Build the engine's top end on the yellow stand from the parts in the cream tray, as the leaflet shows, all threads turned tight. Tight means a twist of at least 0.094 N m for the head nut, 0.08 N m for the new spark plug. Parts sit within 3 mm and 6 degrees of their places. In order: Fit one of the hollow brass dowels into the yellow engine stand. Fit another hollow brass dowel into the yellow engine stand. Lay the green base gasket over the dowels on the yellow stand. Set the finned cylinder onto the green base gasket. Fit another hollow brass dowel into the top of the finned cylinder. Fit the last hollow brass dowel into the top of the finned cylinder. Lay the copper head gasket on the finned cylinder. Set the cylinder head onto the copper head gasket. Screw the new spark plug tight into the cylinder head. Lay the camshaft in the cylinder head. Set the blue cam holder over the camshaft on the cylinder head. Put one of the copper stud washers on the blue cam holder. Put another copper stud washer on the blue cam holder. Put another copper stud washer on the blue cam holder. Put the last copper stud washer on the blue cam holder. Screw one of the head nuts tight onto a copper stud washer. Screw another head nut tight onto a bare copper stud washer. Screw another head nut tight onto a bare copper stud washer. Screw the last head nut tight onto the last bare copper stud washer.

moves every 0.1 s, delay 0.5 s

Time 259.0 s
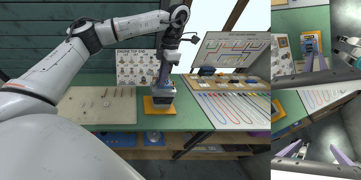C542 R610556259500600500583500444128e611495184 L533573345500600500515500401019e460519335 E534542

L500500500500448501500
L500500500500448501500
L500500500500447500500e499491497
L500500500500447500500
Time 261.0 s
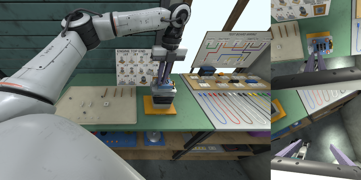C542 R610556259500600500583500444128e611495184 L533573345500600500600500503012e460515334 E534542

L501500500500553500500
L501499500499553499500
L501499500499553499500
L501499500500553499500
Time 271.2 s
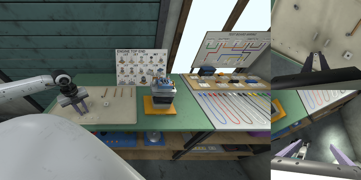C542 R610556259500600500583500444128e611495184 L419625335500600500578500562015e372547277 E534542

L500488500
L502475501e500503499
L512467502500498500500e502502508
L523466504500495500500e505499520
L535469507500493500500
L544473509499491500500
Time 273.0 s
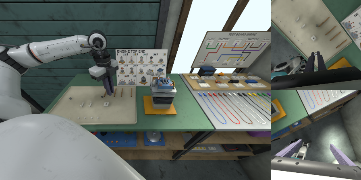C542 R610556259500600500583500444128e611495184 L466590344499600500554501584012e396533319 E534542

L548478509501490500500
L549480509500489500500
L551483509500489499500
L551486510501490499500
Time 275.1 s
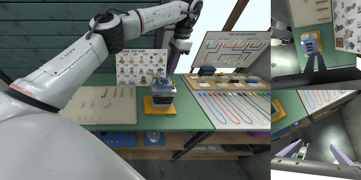C542 R610556259500600500583500444128e611495184 L548568359500600500500500600012e482515326 E534542

L500503500
hold
hold
hold
L500503500
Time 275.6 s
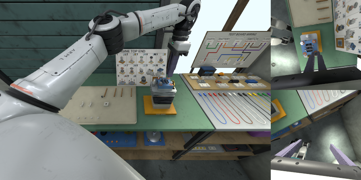C542 R610556259500600500583500444128e611495184 L547569360500600500499500600012e480516327 E534542

L500506500500504500500
L500505500500522500500
L500501500500542500500
L500501500500551500500
L500501500500552500500
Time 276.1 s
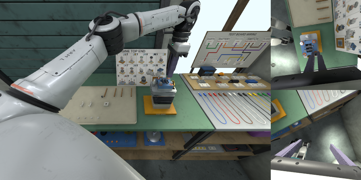C542 R610556259500600500583500444128e611495184 L547571360500600500499500600012e481516327 E534542

L500501500500553500500
L499501500500553500500
L499501500500553500500
L499501500500553500500
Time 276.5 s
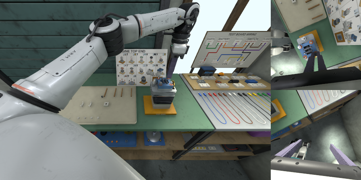C542 R610556259500600500583500444128e611495184 L547572360500600500532500595012e480517328 E534542

L500501500500553500500
L499501500500553500500
L499501500500552500500
L499501500500552500500
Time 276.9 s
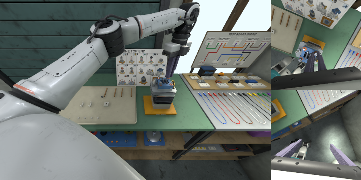C542 R610556259500600500583500444128e611495184 L547572359500600500590500543012e480518328 E534542

L499501501500553500500
L499501501500553500500
L500501501500553500500
L500501501500553500500
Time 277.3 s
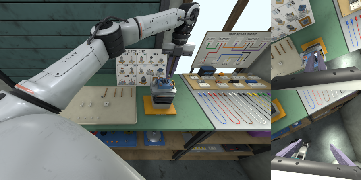C542 R610556259500600500583500444128e611495184 L547572359500600500594500465012e480519328 E534542

L500501501500553500500
L500501501500553500500
L500501501500552500500
L500501501500552500500
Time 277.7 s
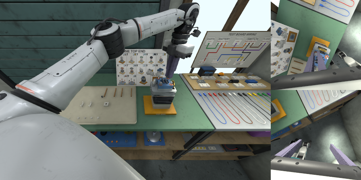C542 R610556259500600500583500444128e611495184 L547572360500600500540500408012e480520329 E534542

L500501501500553500500
L500501501500553500500
L500501500500553500500
L500501500500553500500
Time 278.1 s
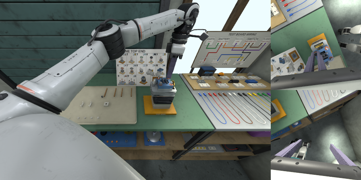C542 R610556259500600500583500444128e611495184 L547572360500600500461500408012e480521329 E534542

L500501500500553500500
L500501500500553500500
L500501500500553500500
L500501500500549500500
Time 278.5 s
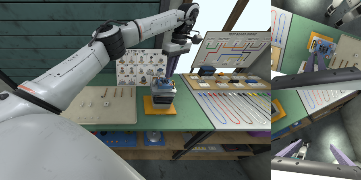C542 R610556259500600500583500444128e611495184 L547572360500600500411500454012e481521329 E534542

L500501500500530500500
L500501500500511500500
hold
hold
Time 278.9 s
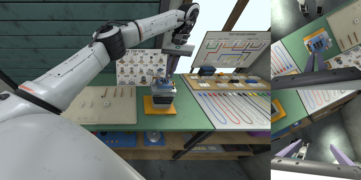C542 R610556259500600500583500444128e611495184 L547572360500600500409500542012e481522329 E534542

L500501500500499500510
L500501500500495500507
L500501500500476500500
L500501501500457500500
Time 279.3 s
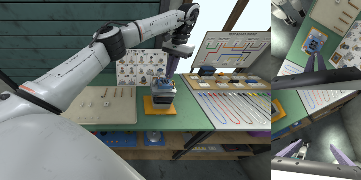C542 R610556259500600500583500444128e611495184 L547572360500600500438500579012e481522329 E534542

L500499501500449500500
L500499500500447500500e498495499
L500500499500447500500
L500500500500447499500
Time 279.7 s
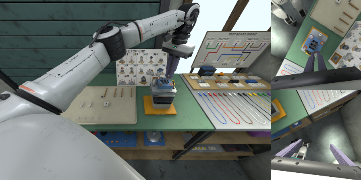C542 R610556259500600500583500444128e611495184 L547572360500600500433500574022e481522329 E534542

L500499500500447499500
L499499500500447500500
L500500500500447500500
L500500500500447500500
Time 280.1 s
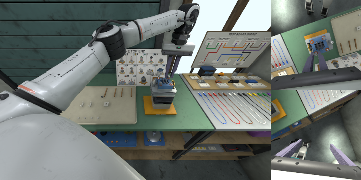C542 R610556259500600500583500444128e611495184 L547573360500600500400500506019e481521329 E534542

L500500500500448500500
L500500500500448500500
L500500500500447500500
L500500500500447500500
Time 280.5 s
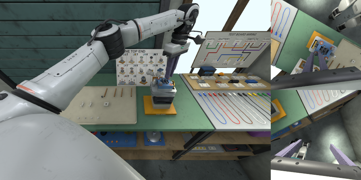C542 R610556259500600500583500444128e611495184 L547573360500600500426500433019e480521329 E534542

L500500500500447500500
L500500500500447500500
L500500500500447500500
L500500500500448500500
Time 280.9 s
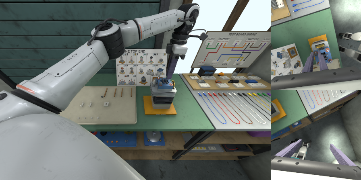C542 R610556259500600500583500444128e611495184 L547573360500600500497500400019e480520329 E534542

L500500500500448500500
L500500500500447500500
L500500500500447500500
L500500500500447500500
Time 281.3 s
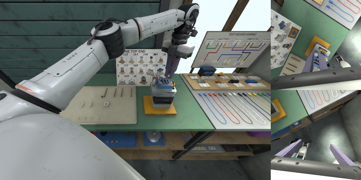C542 R610556259500600500583500444128e611495184 L547573360500600500570500429019e480520329 E534542

L500499500500447500500
L500499500500447500500
L500500500500448500500
L500500500500451500481e501495499
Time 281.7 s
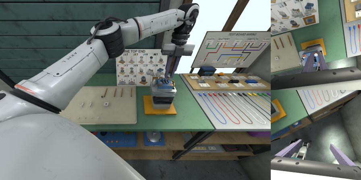C542 R610556259500600500583500444128e611495184 L547573360500600500600500501019e480519328 E534542

L500500500500469500500
L500500500500489500500
hold
L500500500500504500500
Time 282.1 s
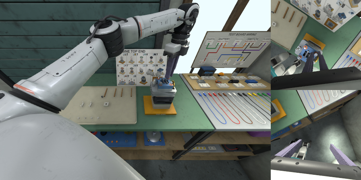C542 R610556259500600500583500444128e611495184 L547572360500600500569500572019e480518328 E534542

L500501500500523500500
L500501500500543500500
L500501500500552500500
L500501500500553500500
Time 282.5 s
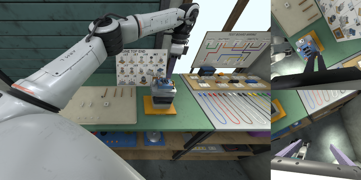C542 R610556259500600500583500444128e611495184 L547572360500600500537500593013e480517328 E534542

L500501500500553500500
L500501500500553500500
L500501500500553500500
L500501500500553500500
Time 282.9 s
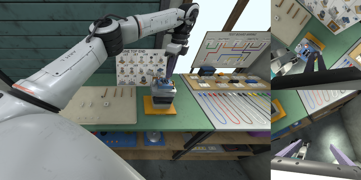C542 R610556259500600500583500444128e611495184 L547572360500600500573500568012e480518328 E534542

L500501500500553500500
L500501500500553500500
L499501500500553500500
L499501500500553500500
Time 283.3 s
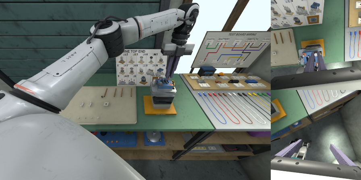C542 R610556259500600500583500444128e611495184 L547572360500600500600500504012e480519328 E534542

L499501500500553500500
L499501500500553500500
L499501500500553500500
L499501500500553500500
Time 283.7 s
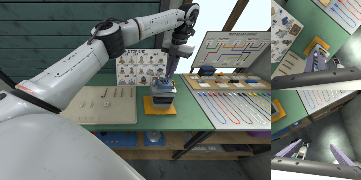C542 R610556259500600500583500444128e611495184 L547572360500600500565500424012e480520328 E534542

L499501501500553500500
L499501501500553500500
L499501501500553500500
L499501501500553500500
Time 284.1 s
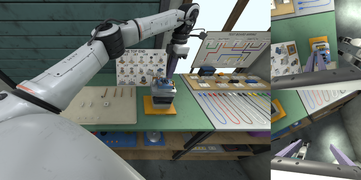C542 R610556259500600500583500444128e611495184 L547572359500600500490500401012e480520329 E534542

L499501501500553500500
L499501501501553500500
L500501501501553500500
L500500501500553500500
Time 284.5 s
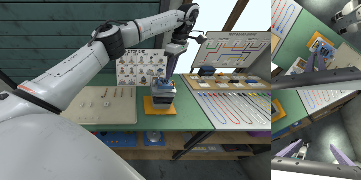C542 R610556259500600500583500444128e611495184 L547573359500600500421500439012e480521329 E534542

L500500501500553500500
L500500501500549500500
L500500501500531500500
L500500501501511500500
